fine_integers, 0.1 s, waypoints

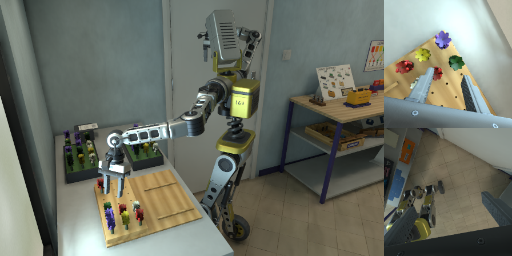R 297 -358 475, 0 0 -100, 0 -100 0, 110. L 201 746 166, -2 25 -97, 100 10 0, 47. Base. Camera -467 1410 839, 41 -81 -41, -89 -45 0
29695,-35843,47484,-31415,-14,-18,11000,20070,74612,16616,-19758,-21777,-2548,4749,0,0,0

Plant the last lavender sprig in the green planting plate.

29721,-35857,47499,-31422,-15,-16,11000,18786,76825,16356,-19668,-21812,-2559,4749,-20,-14,0
